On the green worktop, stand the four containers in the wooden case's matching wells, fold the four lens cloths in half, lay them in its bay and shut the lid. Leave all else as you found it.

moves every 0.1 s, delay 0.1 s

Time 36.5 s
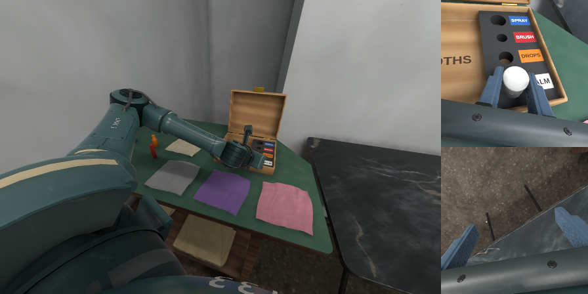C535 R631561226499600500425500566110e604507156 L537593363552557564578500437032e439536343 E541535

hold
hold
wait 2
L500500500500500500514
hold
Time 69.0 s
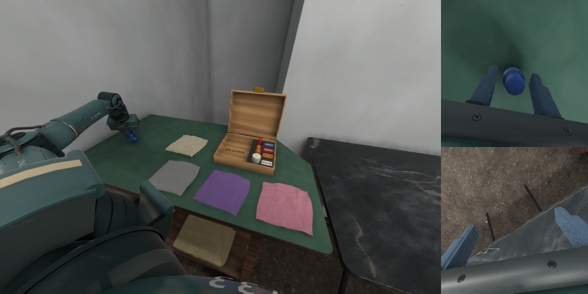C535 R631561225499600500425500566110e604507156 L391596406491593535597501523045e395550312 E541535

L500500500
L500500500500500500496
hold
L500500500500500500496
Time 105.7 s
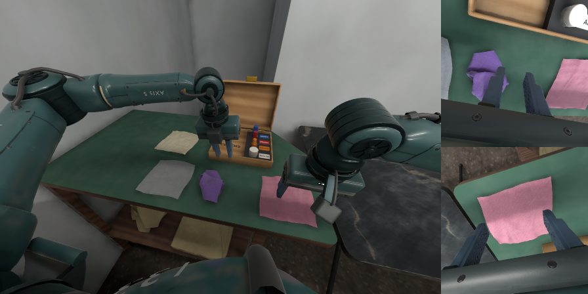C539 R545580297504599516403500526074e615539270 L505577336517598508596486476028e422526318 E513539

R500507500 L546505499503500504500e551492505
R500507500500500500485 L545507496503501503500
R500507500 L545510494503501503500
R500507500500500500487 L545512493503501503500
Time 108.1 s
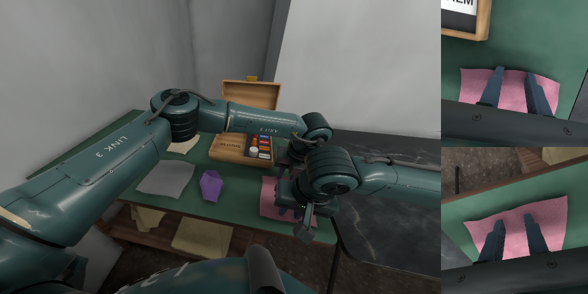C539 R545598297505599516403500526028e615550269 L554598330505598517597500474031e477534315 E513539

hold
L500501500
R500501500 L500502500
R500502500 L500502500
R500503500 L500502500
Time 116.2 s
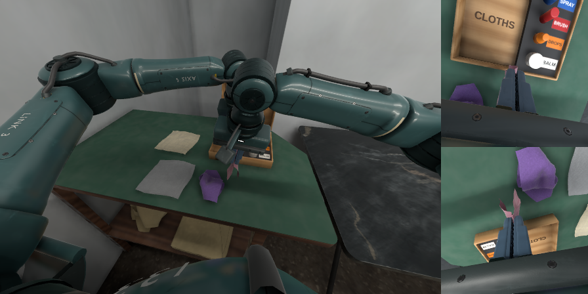C539 R507570321494596526403488521002e582531292 L515569353516596525597489479002e434522319 E513539

R479501532502500503500 L479501532
R480502533502500502500 L480502533502499500500
R481502533503500502500 L481502533503499499500
R481501533503500502500e476497504 L481502533
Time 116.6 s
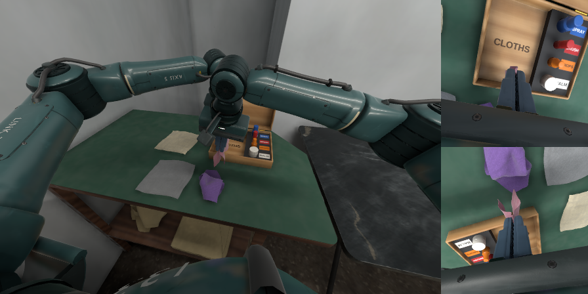C539 R497570334491595528403485521002e572532295 L505569366517595527597489479002e428524319 E513539

R481502534502500502500 L481502534502500499500
R481502534502500503500 L482502533502500499500
R483503533503500503500 L483502533503500499500
R487505533503500503500 L487505534503500499500
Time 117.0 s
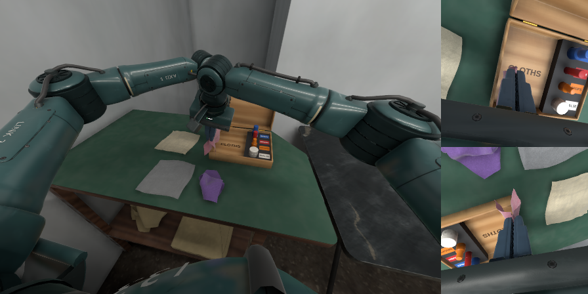C539 R489571349488594531404481521002e561532297 L497570381518594530597488479002e427527319 E513539

R491508533503500503500 L491509533503499500500
R496511527 L496512526503499500500
R500512518502500501500 L500512517
R501511510501501501500 L501511510
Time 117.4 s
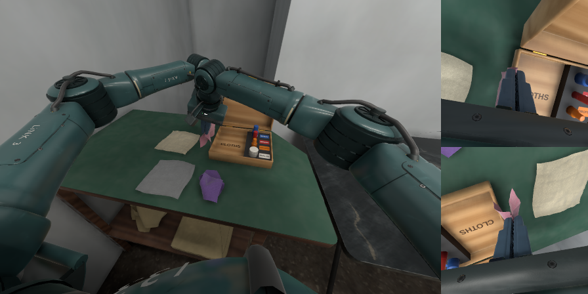C539 R485574362485593534405477520002e551535297 L493574394519592533597488479002e432530321 E513539

R501509505 L502508505501500499500
R503506501 L502506501
R506505499 L505504499
R510506498 L510505498
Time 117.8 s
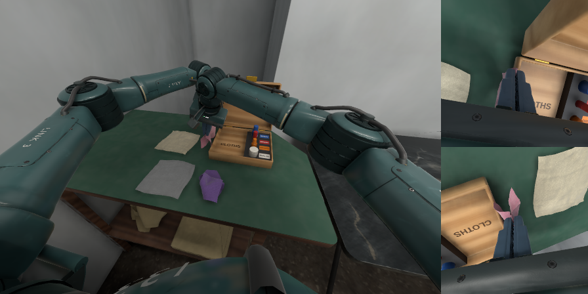C539 R485578365484592535405476521002e551537297 L494577397520592534597487479002e434532321 E513539

R512507497 L512507498
R513508497 L513508498
R513508497 L513508497
R512509497e516503499 L513509497
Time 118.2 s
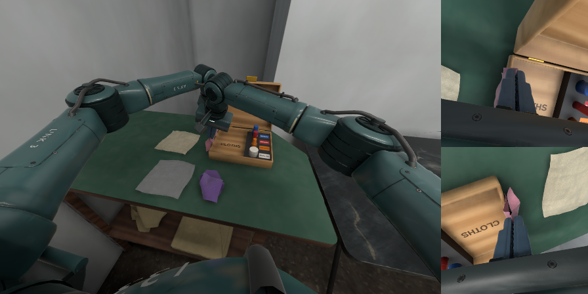C539 R490581364484592535405476521002e557539297 L498580396520592534597487479002e437533322 E513539

R512509497e515503499 L513510497
R513510497e515504499 L512510498
R512510497 L512510498
R512509498 L512509498
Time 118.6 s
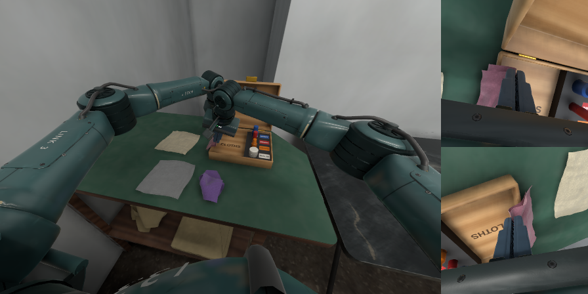C539 R495585363484592535405476521002e563541297 L504584395520592534597487479002e440535322 E513539

R512509498 L512509497
R512510497 L512510497
R512510497 L512510497
R512510497 L513509498
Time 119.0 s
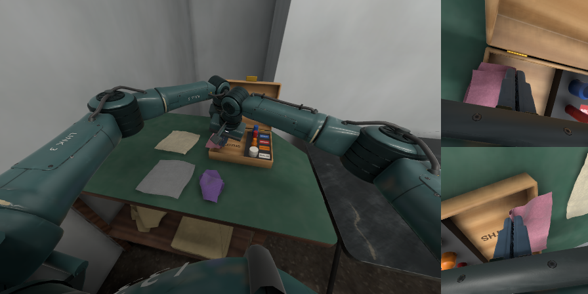C539 R501589362484592535405476521002e569543296 L509588394520592534597487479002e444537322 E513539

R513509498 L513509498
R513509497 L512509497
R512508497 L512508497
R511507498 L511507498
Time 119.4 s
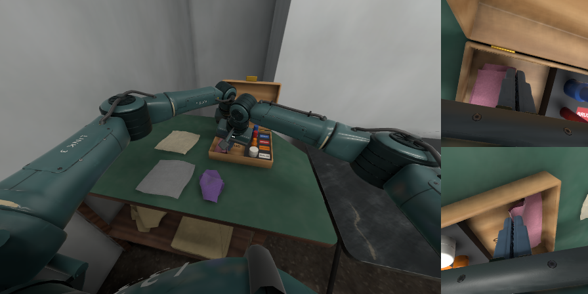C539 R506593360484592535405476521002e574546295 L514592392520592534597487479002e448539322 E513539

R509505498 L510505498
R507503498 L506503499
R504502499 L504502499
hold
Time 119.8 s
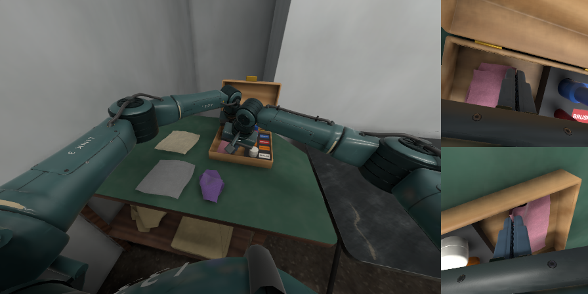C539 R510596359484592535405476521002e578547294 L518595392520592535597487479002e452540322 E513539

R501501500 L501501500
hold
L500500500
R500500500500500500510 L500500500500500500510
R501500499500500500507 L501500500500500501507
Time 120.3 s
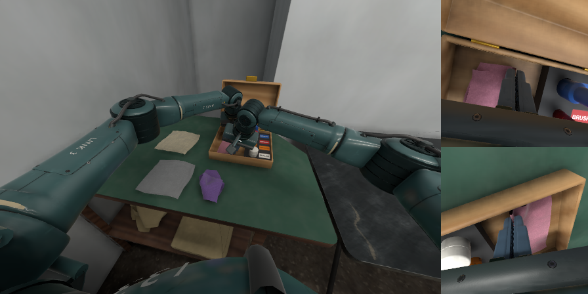C539 R511596359484592535405476521002e578548294 L519595392520592534597487479002e453540322 E513539

R503500499500500500515 L503499500500500501510
R505500499 L504499499
R506500499 L505500498
R506499499 L506500498
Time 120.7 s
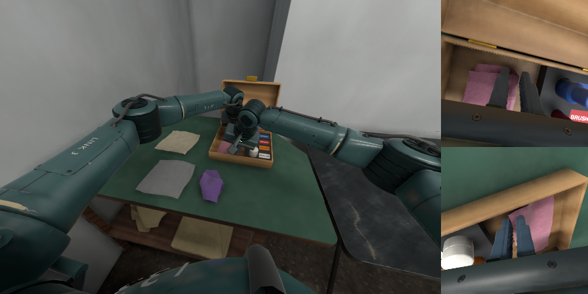C539 R512596359484592535405476521007e580548293 L520595391519592534597488479017e454540322 E513539

R506499498 L507499499
R507498498 L507498499
R507496499e508495497 L507496499
R504492499 L505492499
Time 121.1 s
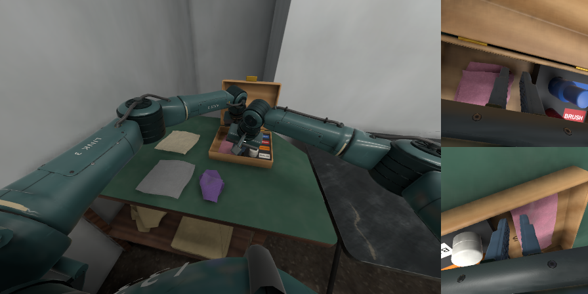C539 R515596358484592535405476521017e582548292 L523594391519592534597488479017e456540322 E513539

R502488499 L502488500
R500487499 L499487500499500500500
R498488499500499500503 L498488500499500501503
R496485497499499499500 L497485499499500501500
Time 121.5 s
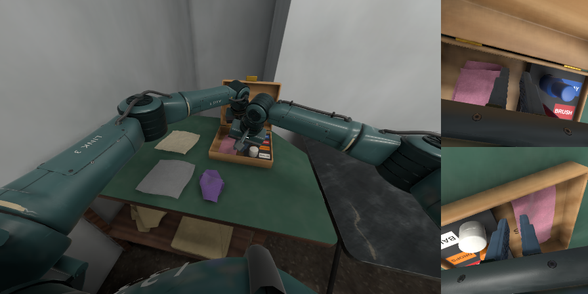C539 R516591358484592535405476521017e584545292 L524590391519592534597488479017e458538321 E513539

R495480496499500498500 L496480499498501500500
R493477495499500498500 L494477498498501500500
R492479493498500498500 L492479497498500501500
R491482491498500498500 L491482494498500501500
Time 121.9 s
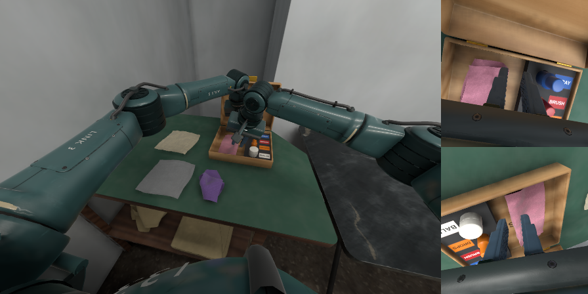C539 R514583356486593534405478520020e581540293 L522582390518593532597488479020e457534321 E513539

R488484489497500498503 L489484491497500501503e488485500
R486485487497499499500 L487485490497500501500e485486500
R486486487498499499500 L487486490497500501500e485492500
R487488488498500498500 L488489490497500502500e488494500
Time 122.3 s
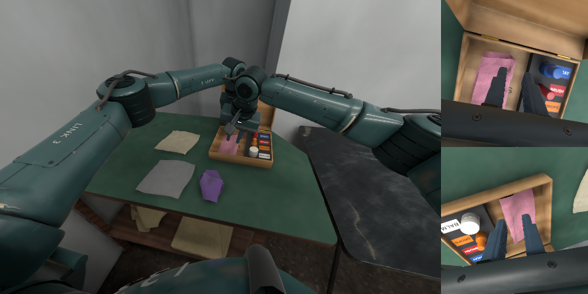C539 R509576352488595530404481521023e577536294 L517575387517594528597489479023e452529321 E513539

R489491491498500498500 L490491492
R493494494 L493493495499501501500
R496496496499500500500 L496496497
L498498498499500500500
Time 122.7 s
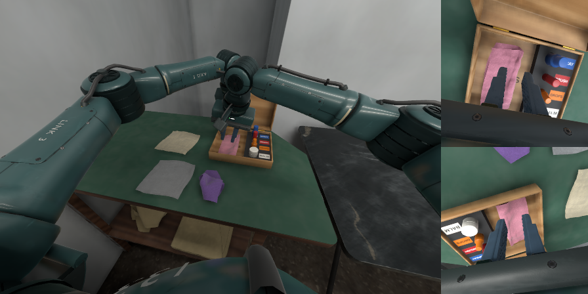C539 R504572348490596528403484521023e574533295 L513571383516595526597490479023e447527321 E513539

hold
R500500500
hold
R499500499500499500500 L499501500
R498501497499496500500 L493502499499497500500
